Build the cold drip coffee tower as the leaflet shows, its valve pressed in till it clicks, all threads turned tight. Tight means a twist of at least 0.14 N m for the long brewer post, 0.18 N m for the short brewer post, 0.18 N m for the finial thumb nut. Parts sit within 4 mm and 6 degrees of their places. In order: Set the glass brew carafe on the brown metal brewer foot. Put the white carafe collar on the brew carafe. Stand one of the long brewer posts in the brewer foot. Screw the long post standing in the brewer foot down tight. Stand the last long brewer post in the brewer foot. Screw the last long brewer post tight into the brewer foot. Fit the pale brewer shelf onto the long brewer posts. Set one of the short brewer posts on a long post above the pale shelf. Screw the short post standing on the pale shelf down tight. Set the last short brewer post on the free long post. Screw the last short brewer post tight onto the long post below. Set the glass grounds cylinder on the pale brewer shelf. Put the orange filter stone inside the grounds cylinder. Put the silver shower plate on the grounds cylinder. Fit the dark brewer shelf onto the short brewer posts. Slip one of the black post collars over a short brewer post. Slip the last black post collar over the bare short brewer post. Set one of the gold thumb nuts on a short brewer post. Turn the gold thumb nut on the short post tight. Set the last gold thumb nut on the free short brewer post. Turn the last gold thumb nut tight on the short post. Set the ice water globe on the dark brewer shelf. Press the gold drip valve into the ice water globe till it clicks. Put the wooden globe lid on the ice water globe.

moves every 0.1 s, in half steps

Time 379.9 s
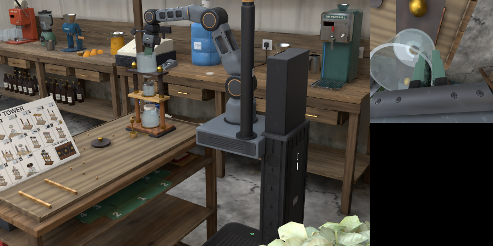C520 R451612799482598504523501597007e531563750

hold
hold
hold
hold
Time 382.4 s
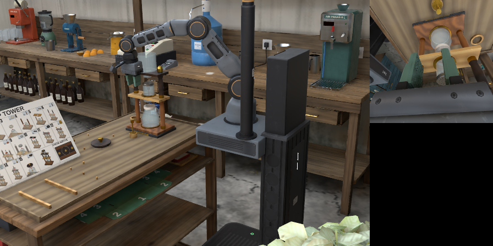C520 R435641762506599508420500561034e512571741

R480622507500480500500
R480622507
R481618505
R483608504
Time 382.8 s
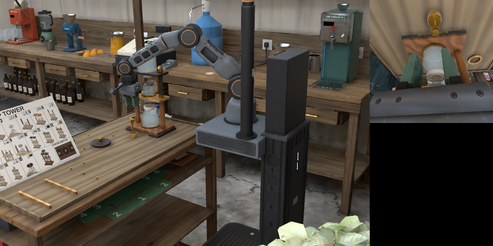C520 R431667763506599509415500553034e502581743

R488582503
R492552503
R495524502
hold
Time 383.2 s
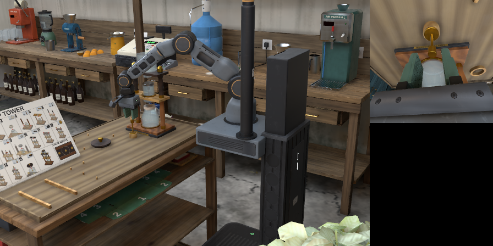C520 R429680764506599509415500553034e497587744

hold
hold
hold
R502510501
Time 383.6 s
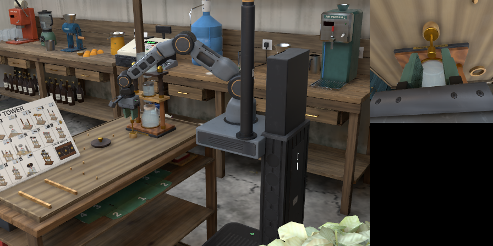C520 R428680764505599509415500553034e497587744

R503522503
R502532505
R502536505
R503530503
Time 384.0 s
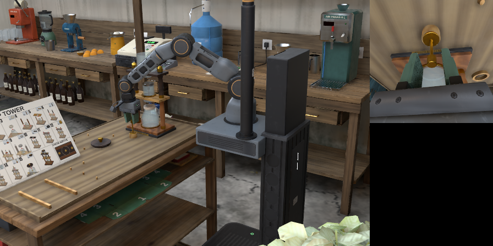C520 R429687765506599509415500553034e495590745

R501518503
R502508501
hold
R500500500
hold
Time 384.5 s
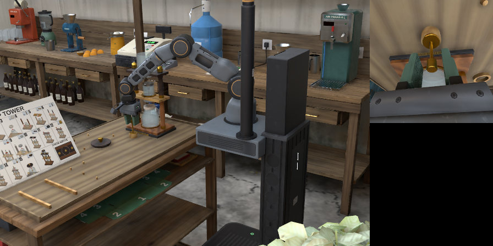C520 R429688765505599509415500553034e495591746

R500500500500500500466
hold
hold
hold
hold
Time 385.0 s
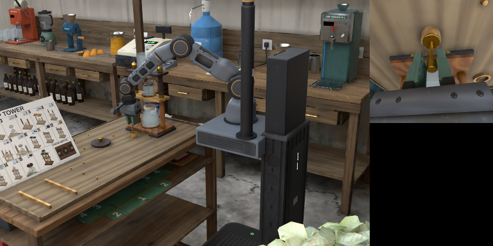C520 R429688765505599509415500553017e495591745

hold
hold
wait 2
R500492500
R500482500
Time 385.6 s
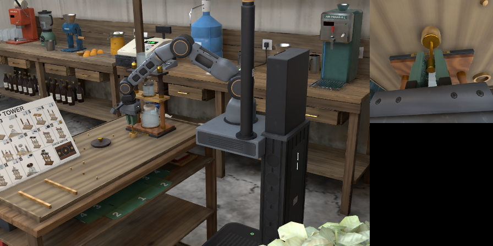C520 R429688765505599509415500553015e495591745

R502462501
R503442499
R505412498
R510392498
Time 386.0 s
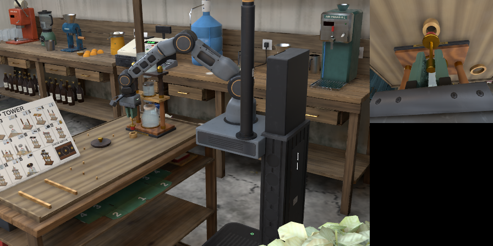C520 R430676765505599509415500553015e499585744

R512380498500498500500
R512380498
R510380498
R510380498498498499500
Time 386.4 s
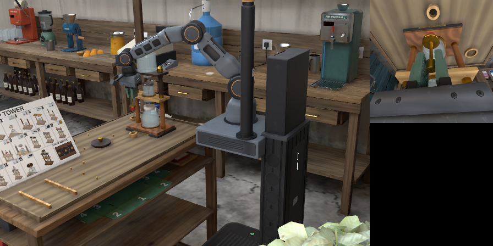C520 R432650764505599509415499553015e508575743

R510380498
R512380498500498500500
R512380497
R510378496501498498500
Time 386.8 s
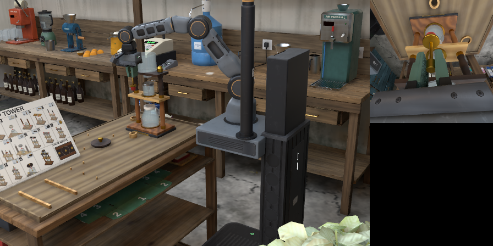C520 R435624764505600509414499551015e515570741

R510380498501496498500
R511382500
R514382508500498500500
R519388521500498500500
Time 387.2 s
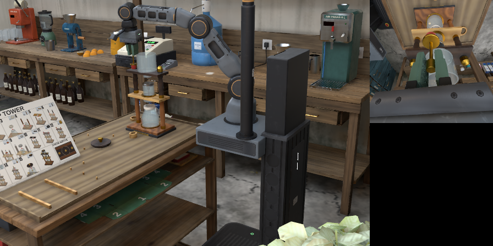C520 R437598764505599509413500550015e515570741

R530406547
R539428573
R544466590500498500500
R543498594
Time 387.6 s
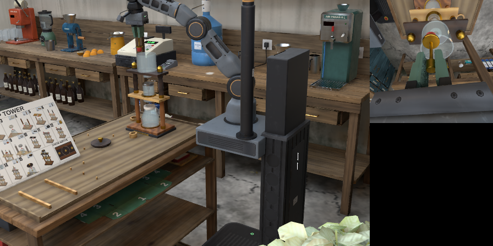C520 R445583777505600509413500549015e514572747

R532510572
R519512547
R507508520
R501502507
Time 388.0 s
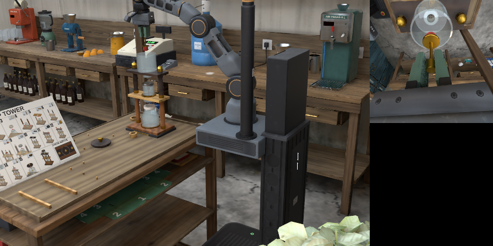C520 R450585788505599509412500548015e517570751

hold
hold
R500504500
R501510503498500499500
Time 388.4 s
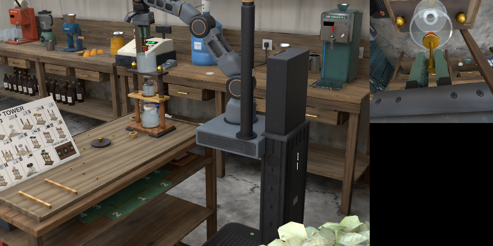C520 R450586788505599509412500548015e517570751

R501512503497500501500
R501516503497500501500
R500528500
R500542500
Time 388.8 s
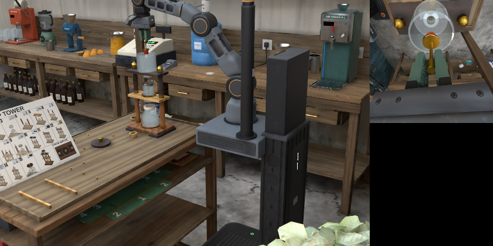C520 R450590789504600507412500548015e519569751

R500548500
R500546500
R500546500
R500546500
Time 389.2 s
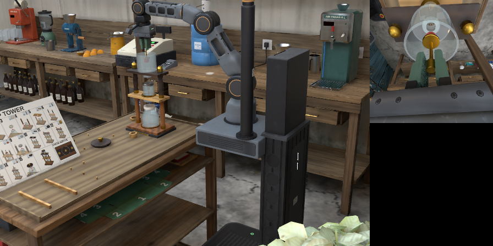C520 R450601789505600508412500548015e522567749

R500548500
R500544500
R500532500
R500518500
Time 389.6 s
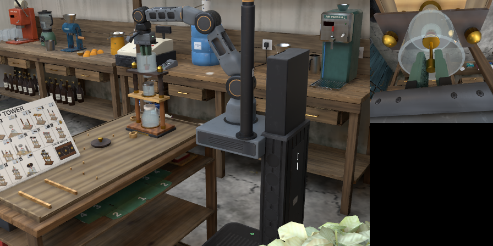C520 R450609789505600508412500548015e523566748

R500512500
R500510500
hold
R500502500
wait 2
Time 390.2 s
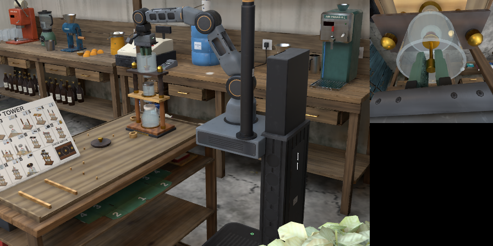C520 R450611789504600508412500548015e524566748

R500512500
R500520500
R500526500
R499530502
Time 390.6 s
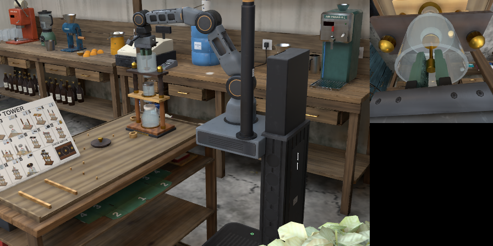C520 R450613789504600508412499548015e524566748

R500532500
R499538502
R499538502
hold
hold
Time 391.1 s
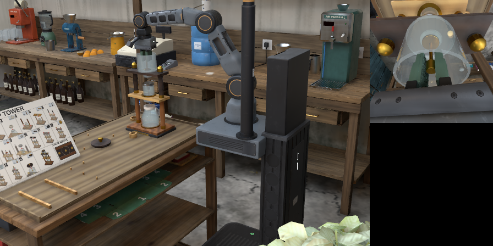C520 R450615789503600508412499548015e524565748

R501516503
R501506503
R501502503
hold
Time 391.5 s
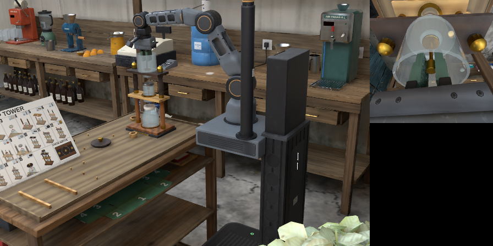C520 R450615789504600508412500548015e524566748

R502502501
hold
R502502501500500500516
hold
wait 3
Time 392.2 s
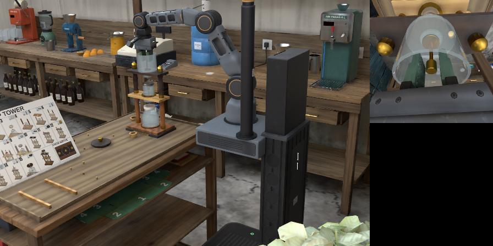C520 R450615789504600508412500548030e524566748

hold
hold
R500492500
R500482500
R500464500
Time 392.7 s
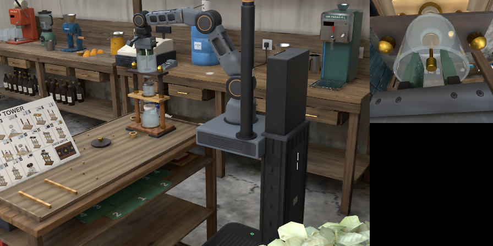C520 R450614789504600508412500548031e524566748

R497448497
R492430483498502499500
R483426463497504501500
R469454428497504503500
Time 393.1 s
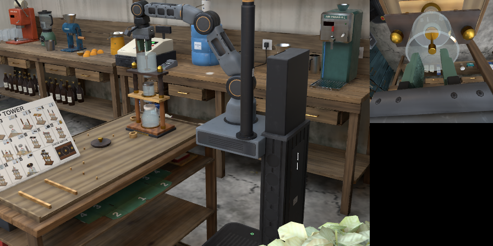C520 R448600785504600507413500549031e522567748

R458492400495506502500
R452518388495506502500
R449528389495508502500
R448540398494508504500
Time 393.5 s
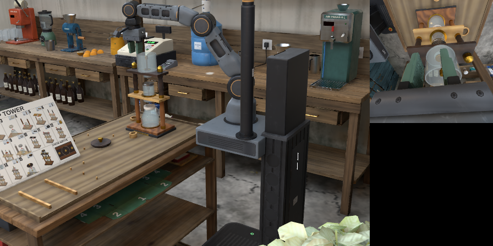C520 R438601763502600503415500553031e518568742

R445556405491508505500
R444574422491510505500
R443588439491510505500
R445602461493510506500
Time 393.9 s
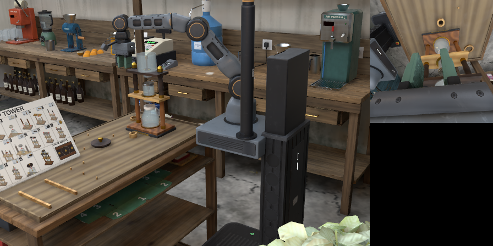C520 R428613748499600499419500558031e511572737

R447610477492510508500
R450614490492510508500
R452614499493510506500
R451616503493510506500
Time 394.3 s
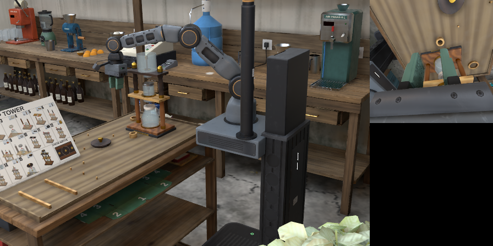C520 R416639743495600493423500564031e502580737

R452616506492510508500
R454616507492508508500
R454616507495508507500
R451616508495508507500
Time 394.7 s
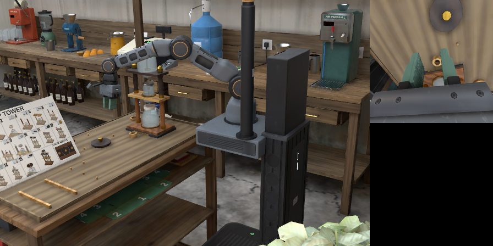C520 R406663743490599489428501569031e492593739

R453616508495508507500
R456612507498506506500
R458602506498506506500
R469578506
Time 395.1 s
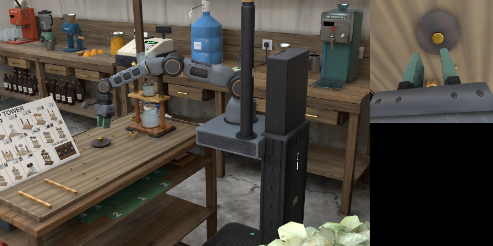C520 R397684744487598487431500572031e483613740

R480550507
R491522505
hold
hold
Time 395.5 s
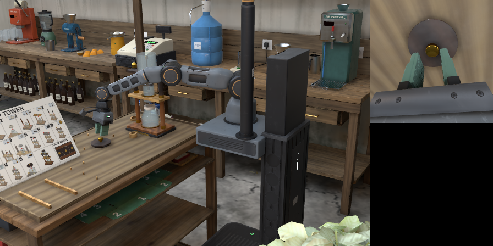C520 R394693745486598487432500573031e482621741

hold
hold
R497510501500500500511
R494520500
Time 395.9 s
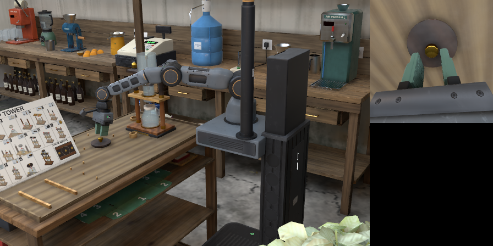C520 R393693745485598487432500573031e482622741

R494532498
R495534496
R495528496
R496518498
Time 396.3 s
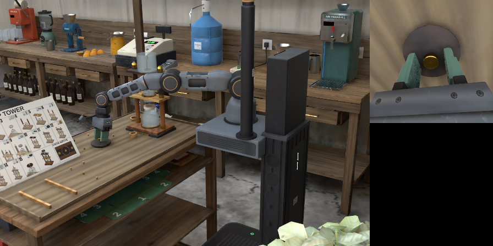C520 R392700744486598487432500573042e481629741

R498508499
hold
hold
R500500500500500500460
R500500500500500500460
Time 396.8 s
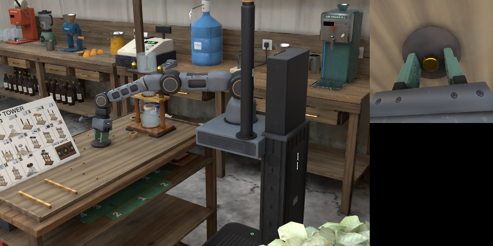C520 R392701744486598487432500573042e481631741

R500500500500500500460
R500500500500500500462
hold
hold
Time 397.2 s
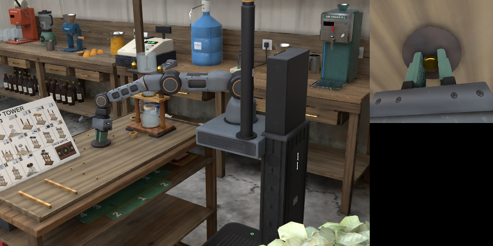C520 R392701744486598487432500573022e481631741

R500498500
R500492500
R502480501
R513458501
R527436498
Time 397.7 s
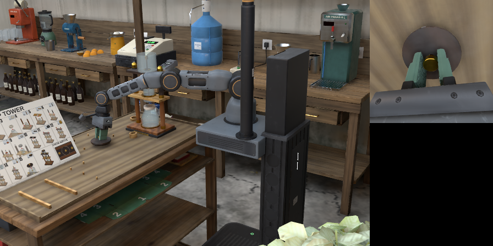C520 R393697744486598487432500573022e481625741

R543412496
R552398496
R555390497
R558388496
